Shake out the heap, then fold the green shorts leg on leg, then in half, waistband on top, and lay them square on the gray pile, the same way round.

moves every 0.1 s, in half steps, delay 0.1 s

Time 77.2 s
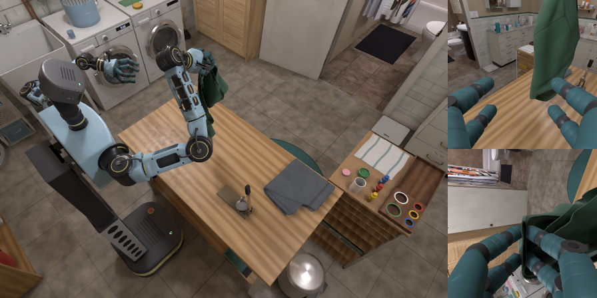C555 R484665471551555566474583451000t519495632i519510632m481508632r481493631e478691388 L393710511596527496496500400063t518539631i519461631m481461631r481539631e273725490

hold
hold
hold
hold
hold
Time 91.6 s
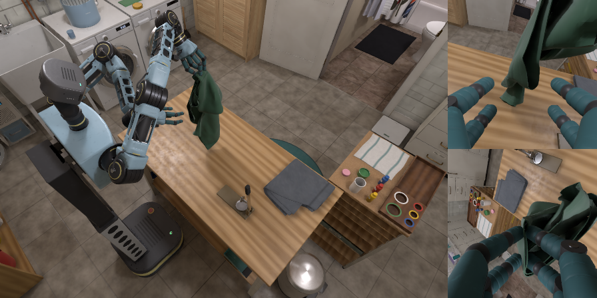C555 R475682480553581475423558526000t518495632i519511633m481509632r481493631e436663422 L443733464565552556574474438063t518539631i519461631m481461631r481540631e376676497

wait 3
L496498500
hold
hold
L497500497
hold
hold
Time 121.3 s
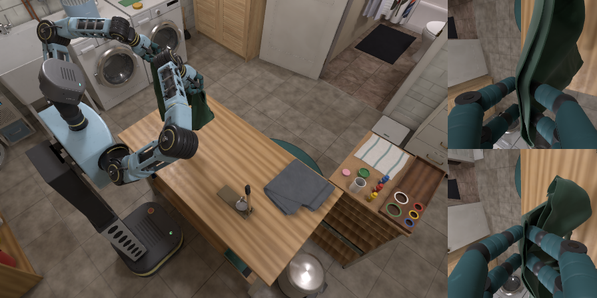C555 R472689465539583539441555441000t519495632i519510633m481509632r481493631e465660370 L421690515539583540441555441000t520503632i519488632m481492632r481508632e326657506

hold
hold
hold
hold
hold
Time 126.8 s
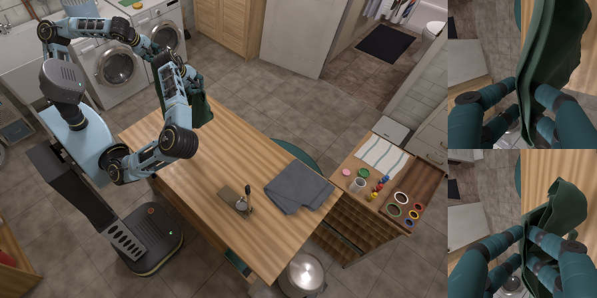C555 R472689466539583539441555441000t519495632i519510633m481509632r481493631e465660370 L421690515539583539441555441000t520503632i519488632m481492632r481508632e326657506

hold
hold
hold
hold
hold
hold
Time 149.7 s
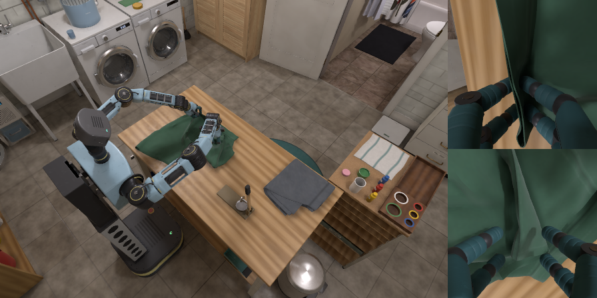C555 R490821497508598519510481598042t518471631i519529631m481529631r481471631e466749414 L457825552538584539441555440000t520503632i519488632m481493632r481508632e365753513

R499512503
R499512503501500497500
R499512503
R499512503
R499512503
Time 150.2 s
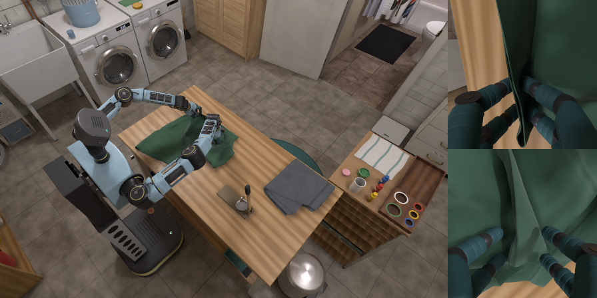C555 R490823498509598519509480598042t518471631i519529631m481529631r481471631e465751416 L457825552538584539441555440000t520503632i519488632m481493632r481508632e365753513

hold
hold
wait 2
Rt500505500i500495500m500495500r500505500
hold
Rt500506500i500495500r500505500
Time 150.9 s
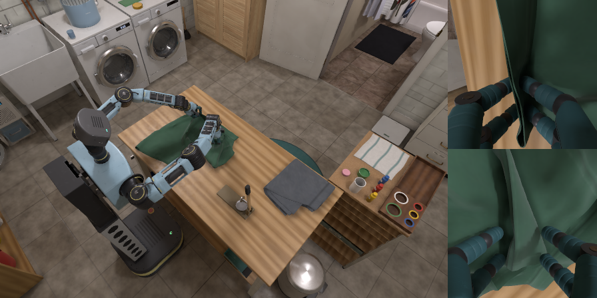C555 R490825499509598519509480598038t518473631i519527631m481527631r481473631e464752416 L457825552538584539441555440000t520503632i519488632m481493632r481508632e365753513

Rt500506500i500495500m500495500r500505500
Rt500506500i500495500r500505500
Rt500506500i500495500m500496500r500505500
Rt500506500i500495500m500496500r500505500
Rt500506500i500495500m500496500r500505500
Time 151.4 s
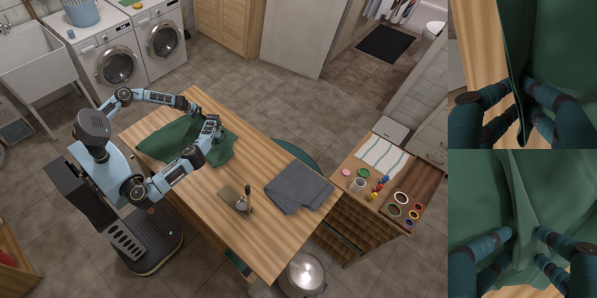C555 R490825499509598519509480598022t518483631i519520631m481521631r481480631e464752416 L457825552538584539441555440000t520503632i519488632m481493632r481508632e365753513

Rt500506500i500495500m500496500r500505500
Rt500506500i500495500m500496500r500505500
Rt500506500i500495500m500496500r500505500
Rt500506500i500495500m500496500r500505500
Rt500506500i500495500m500496500r500505500
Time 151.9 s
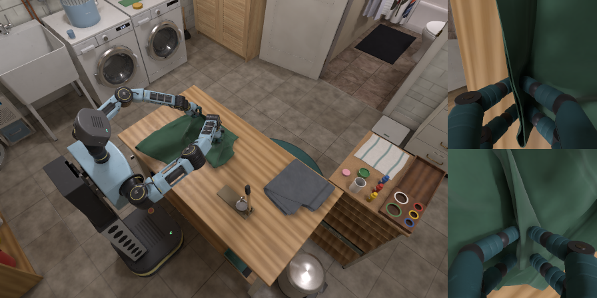C555 R490825499509598519509480598005t518492631i519513631m481515631r481487631e464752416 L457825552538584539441555440000t520503632i519488632m481493632r481508632e365753513

Rt500506499i500495500m500496500r500505500
Rt500506499i500495500m500496500r500505500
Rt500505499i500493499m500501500r500505500
Rt500502499i500498499r500505500
Rr500505500
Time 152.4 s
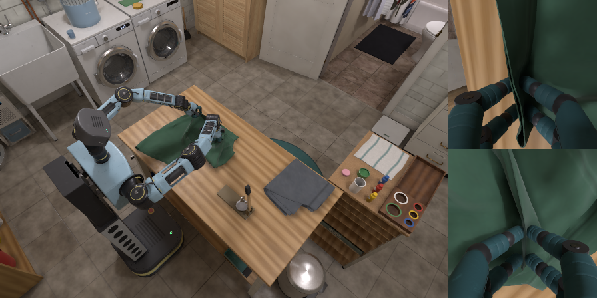C555 R490825499509598519509480598000t518496632i519512633m481511631r481493631e464752416 L457825552538584539441555440000t520503632i519488632m481493632r481508632e365753513

Rt500503499i500495498m500499500
Rt500512494i500481492m500485494r500513493
Rt500520488i500468482m500472485r500525483
Rt500526482i500460472m500464476r500533473
Ri500461473
Rm500465477
Rt501526483
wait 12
R498494496
R498488496
R499484494
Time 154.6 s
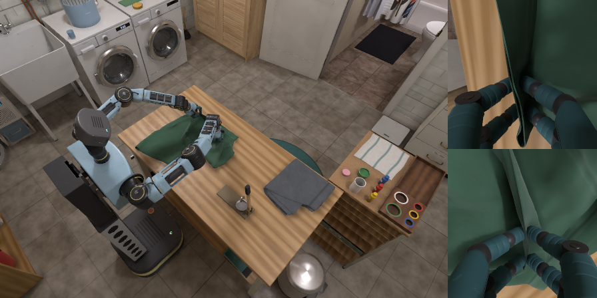C555 R490824499509598519509480598000t518497631i519511632m481512631r481497631e464752416 L457825552538584539441555440000t520503632i519488632m481493632r481508632e365753513

R499484494
R499484494
R499484494
R499484494
R501484493
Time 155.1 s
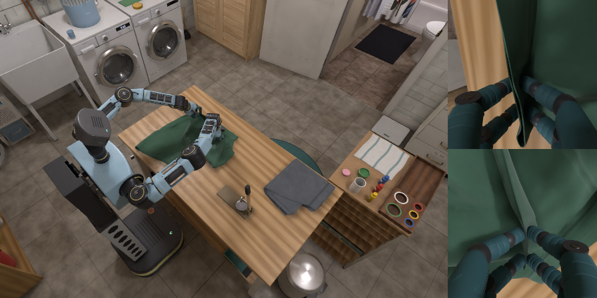C555 R490822498509598519509480598000t518497631i519511632m481512631r481497631e465751415 L457825552538584539441555440000t520503632i519488632m481493632r481508632e365753513

R501484493
R501484493
R500484491501500502500
R502484490
R502486490e500494500
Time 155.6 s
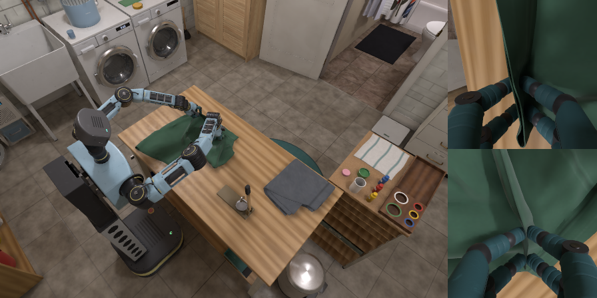C555 R491818497509598519510480598000t518497631i519512632m481512631r481497631e466749413 L457825552538584539441555440000t520503632i519488632m481493632r481508632e365753513

R502486490r500532474e497490503
R502486490e497490503
R502486490e501496502
R502486490
R502486490
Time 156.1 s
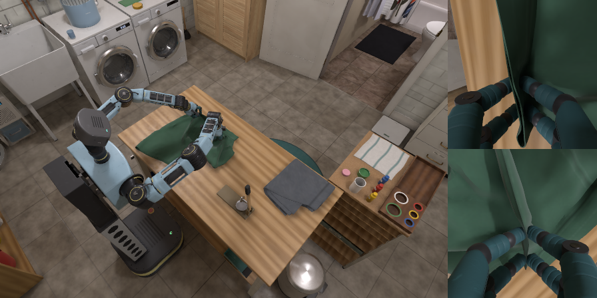C555 R492816496509598519510480598000t518497631i519512632m481512631r481497631e466746412 L457825552538584539441555440000t520503632i519488632m481493632r481508632e365753513

R504486489
R504488489
R506488489
R505488487
R505488487
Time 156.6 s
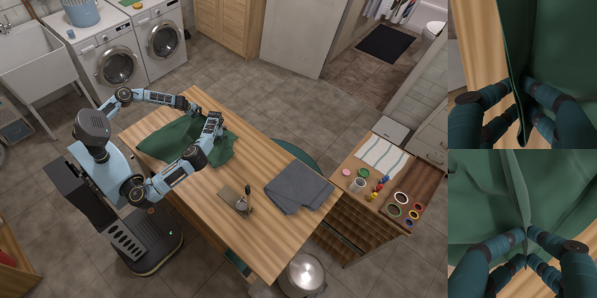C555 R493813494509598519510480598000t518497631i519512632m481512631r481497631e467745410 L457825552538584539441555440000t520503632i519488632m481493632r481508632e365753513

R505490487
R506490489
R506490489
R506490489
R505490487
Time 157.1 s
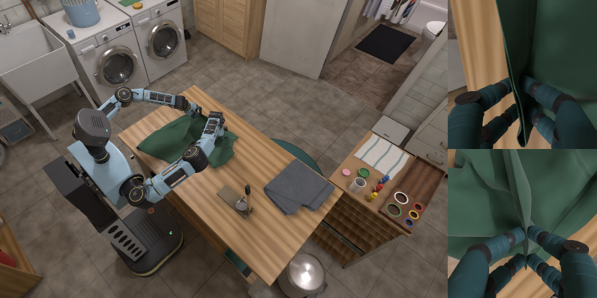C555 R495812492509598519510480598000t518497631i519512633m481512631r481497631e468744408 L457825552538584539441555440000t520503632i519488632m481493632r481508632e365753513

R507490486
R507492486
R508492488
R506492489
R508492488
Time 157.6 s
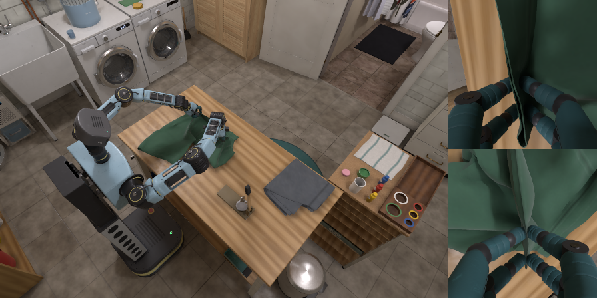C555 R496810490509598519510480598000t518498631i519512633m481512631r481497631e469743406 L457825552538584539441555440000t520503632i519488632m481493632r481508632e365753513

R507492486
R507492486
R505492487
R505492487i500460472
R507492486
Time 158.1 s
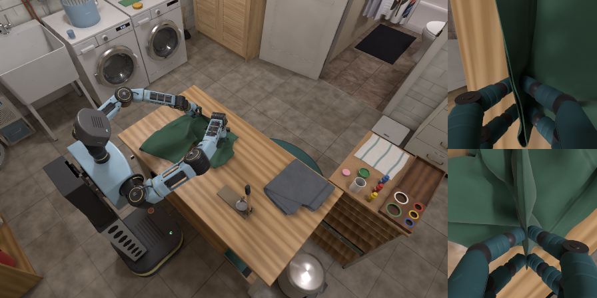C555 R498809488509598519510480598000t518498631i519512633m481512631r481497631e470742404 L457825552538584539441555440000t520503632i519488632m481493632r481508632e365753513

R507492486
R507492486
R507492486
R507492486
R507492486
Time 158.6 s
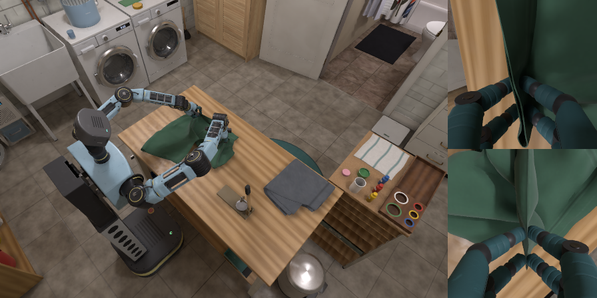C555 R500808485509598519510480598000t518497631i519512633m481512631r481497631e471742402 L457825552538584539441555440000t520503632i519488632m481493632r481508632e365753513

R506494489
R506494489
R506494489
R507492486
R507492486
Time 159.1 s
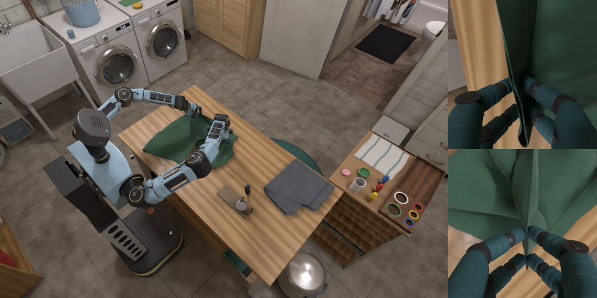C555 R501807483509598519510480598000t518497631i519512633m481512631r481497631e472741400 L457825552538584539441555440000t520503632i519488632m481493632r481508632e365753513

R507492486
R507494486e500496500
R507494486
R507494486
R507494486
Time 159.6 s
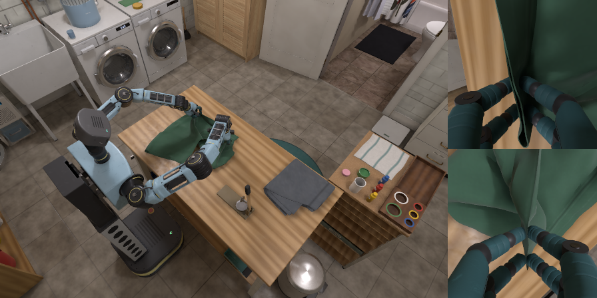C555 R503806480509598519510480598000t518497631i519512633m481512631r481497631e473740398 L457825552538584539441555440000t520503632i519488632m481493632r481508632e365753513

R507494486
R507494486
R507494486
R507494486
R508494488
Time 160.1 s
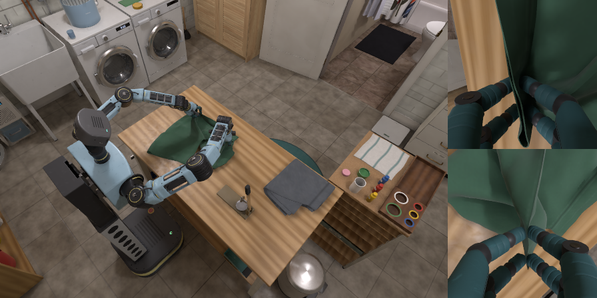C555 R505805478509598519510480598000t518497631i519512633m481512631r481497631e473740396 L457825552538584539441555440000t520503632i519488632m481493632r481508632e365753513

R508494488
R507494486
R507496486
R507496486
R507496486
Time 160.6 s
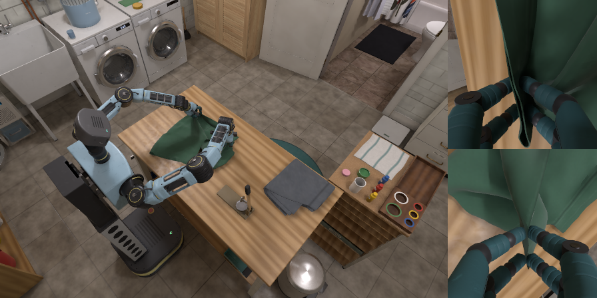C555 R507804476509598519510480598000t518498631i519512633m481512631r481497631e474740394 L457825552538584539441555440000t520503632i519488632m481493632r481508632e365753513

R507496486
R507496486
R507496486
R505496487
hold
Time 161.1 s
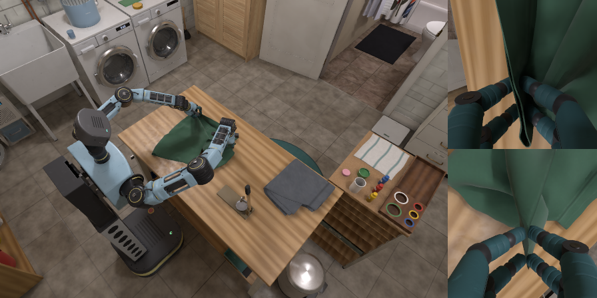C555 R509804473509598519510480598000t518498631i519512633m481512631r481497631e475740392 L457825552538584539441555440000t520503632i519488632m481493632r481508632e365753513

R501498493
hold
hold
R497498499
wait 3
R497498499
hold
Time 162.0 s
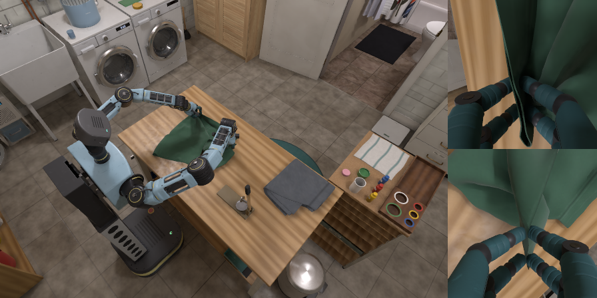C555 R509803473509598519510480598000t518498631i519512633m481512631r481497631e475740391 L457825552538584539441555440000t520503632i519488632m481493632r481508632e365753513

hold
R492494493498502501500
R484492485498506501500
R475488474497508503500
R466484465498512505500
R457482454497516508500
R448482449495518509500
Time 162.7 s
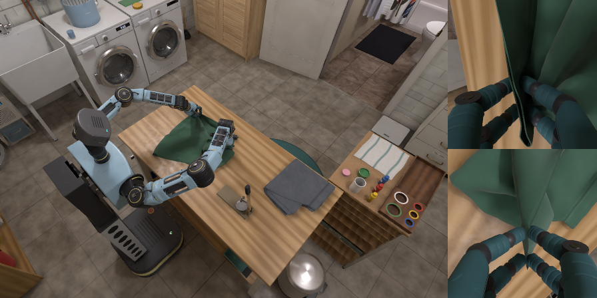C555 R505802469508598517515482597000t518498631i519512633m481512631r481497631e475738388 L457825552538584539441555440000t520503632i519488632m481493632r481508632e365753513

R442486445493520510500
R440488446493520510500
R438492447494522511500
R437496449494522511500
R436500452493524510500
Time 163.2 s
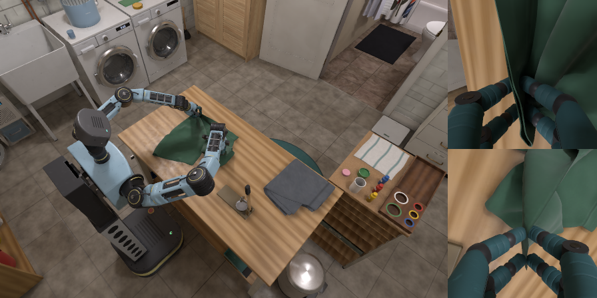C555 R493799457504599513531486594000t518497631i519512633m481512631r481497631e476734375 L457825552538584539441555440000t520503632i519488632m481493632r481508632e365753513

R434504455493524508500
R430512457491526509500e505512473
R427518461491526509500
R426524463491526509500
R427528465493526508500
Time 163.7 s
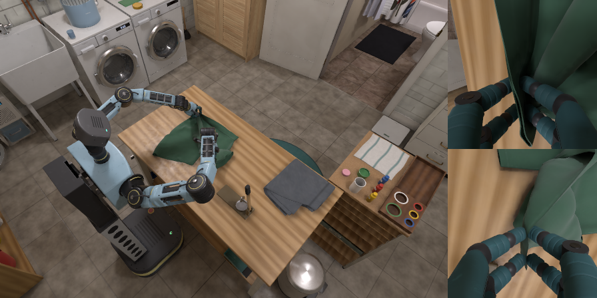C555 R481802450501600508547492588000t518498631i519512633m481512631r481497631e476735369 L457825552538584539441555440000t520503632i519488632m481493632r481508632e365753513

R430532468493526508500
R431536470493524508500
R436540474494520507500
R438542475496514506500
R444548477e507524501
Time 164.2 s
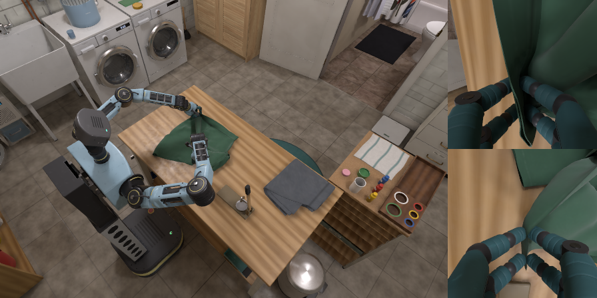C555 R467809444498600504561499579000t518498631i519512633m481512631r481497631e476736367 L457825552538584539441555440000t520503632i519488632m481493632r481508632e365753513

R448554477
R454554481
R460550485
R469540490
R477532493
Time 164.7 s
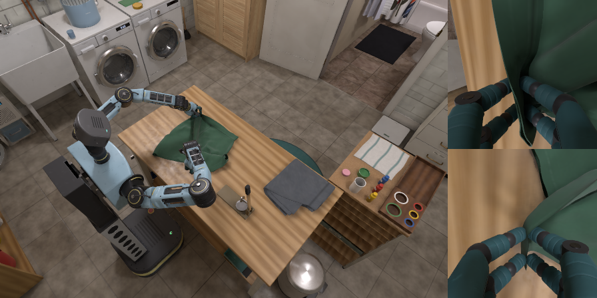C555 R458820440497600503563500578000t518498631i519512633m481512631r481497631e478741367 L457825552538584539441555440000t520503632i519488632m481493632r481508632e365753513

R487518495500500500500
hold
hold
hold
R496490502500502500500
R494482507500506500500
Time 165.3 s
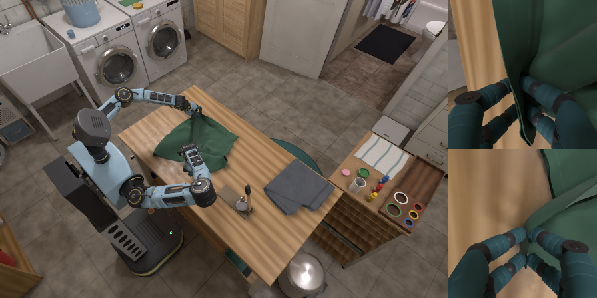C555 R455823440496600503563500578000t518498631i519512633m481512631r481497631e478742369 L457825552538584539441555440000t520503632i519488632m481493632r481508632e365753513

R492468510499510498500
R490458516499516498500
R485448520497520499500
R482440523497524499500
R479440523497524499500e487466525
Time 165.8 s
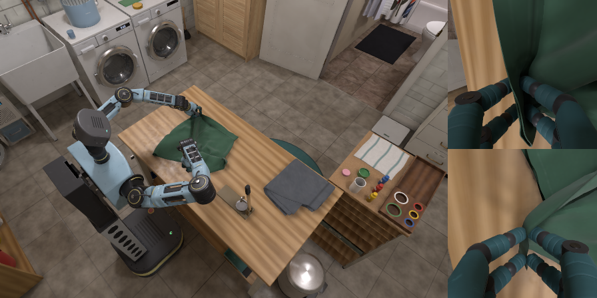C555 R454814443498600502571500570000t517498631i519512633m481512631r481497631e477738371 L457825552538584539441555440000t520503632i519488632m481493632r481508632e365753513

R477442522497526499500
R476448520497526499500
R473454519497526499500
R473464519499526498500
R473472517499526498500
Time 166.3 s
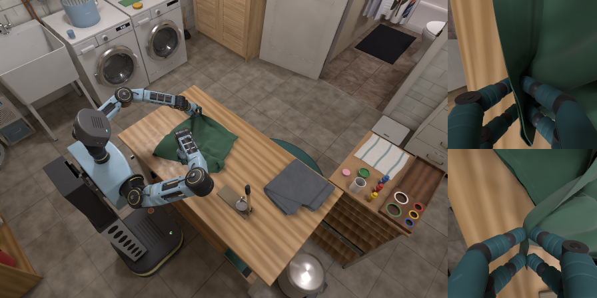C555 R450805447499600501582501558000t517498631i519512633m481512631r481497631e475733375 L457825552538584539441555440000t520503632i519488632m481493632r481508632e365753513

R469482514499528498500
R467490510497526499500
R464498508500526500500
R463502506500526500500
R460506505501528502500
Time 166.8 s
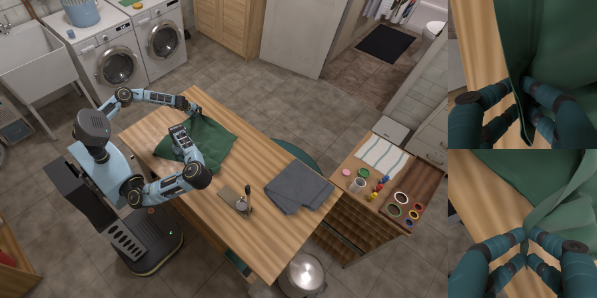C555 R444802450500600500591500541000t517498631i519512633m481512631r481497631e473729381 L457825552538584539441555440000t520503632i519488632m481493632r481508632e365753513

R459508501500528500500
R456512500500528500500e487484525
R455512498500526500500
R454514497501526502500
R454516497501526502500
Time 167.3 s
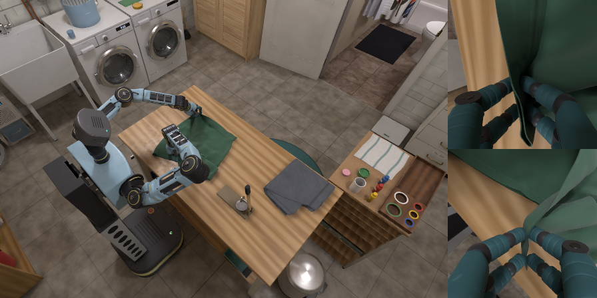C555 R434805450500600500598500521000t517498631i519512633m481512631r481497631e470726387 L457825552538584539441555440000t520503632i519488632m481493632r481508632e365753513

R456518496501526502500
R459520497500526500500
R461522496500526500500
R462524498500528500500
R463530497501528502500
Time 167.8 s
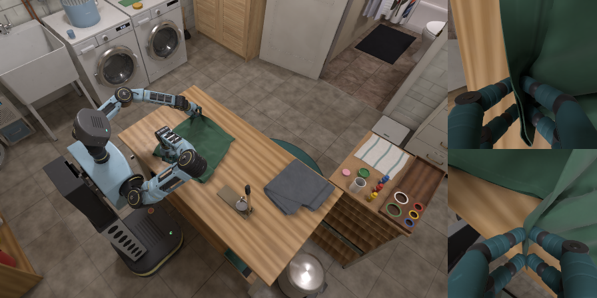C555 R427809450500600500600500504000t517498631i519512633m481512631r481497631e468724391 L457825552538584539441555440000t520503632i519488632m481493632r481508632e365753513

R466538498501526502500
R468548497500526500500e483502541
R468554497500526500500e480504544
R471556498500524500500
R475550498501520502500
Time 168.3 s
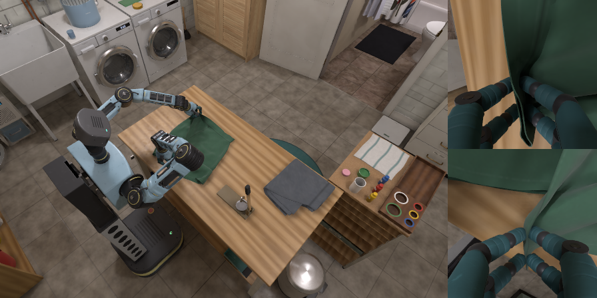C555 R420819450500600500599500484000t517498631i519512633m481512631r481497631e463725401 L457825552538584539441555440000t520503632i519488632m481493632r481508632e365753513

R481540498503516501500
R488530497503512501500
R492518497500508500500t502524484
R497508497500504500500
hold
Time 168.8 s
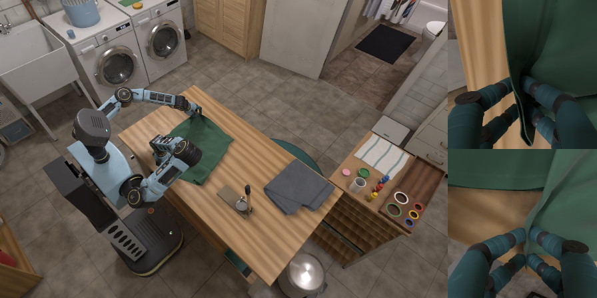C555 R417825450500600500597500476000t517498631i519512633m481512631r481497631e462726405 L457825552538584539441555440000t520503632i519488632m481493632r481508632e365753513

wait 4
R499500498
hold
hold
R499500498t502520488i500465477m500469481r500528479
Rt501500497i500485491m500488493r500507493
Rt501482500i500512498m500513500r500479500
Rt501471501i500522499m500522501r500470501
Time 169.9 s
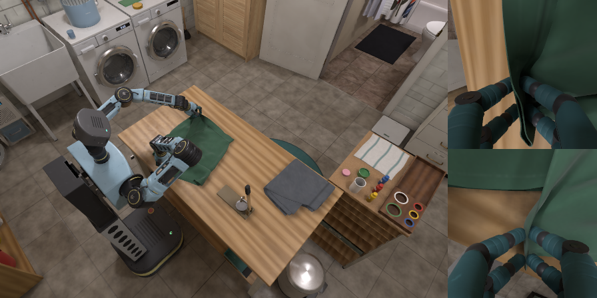C555 R418825450500600500597500476000t517496630i519511632m481512630r481495630e462727405 L457825552538584539441555440000t520503632i519488632m481493632r481508632e365753513

Rt501469501i500526500m500526502r500468501
Rt501483500i500516500m500515501r500482500
Ri500506500r500493500
Rm500501500r500499500
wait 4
R499490498
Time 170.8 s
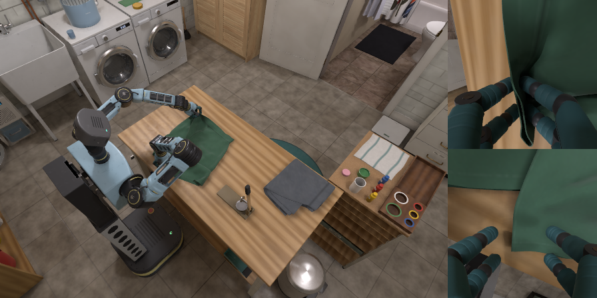C555 R417825450500600500597500476053t519465631i519534631m481534631r481465631e462727405 L457825552538584539441555440000t520503632i519488632m481493632r481508632e365753513

R498474496
R498456496
R496444495499498498500
R498446495499488498500
R500458496499474498500
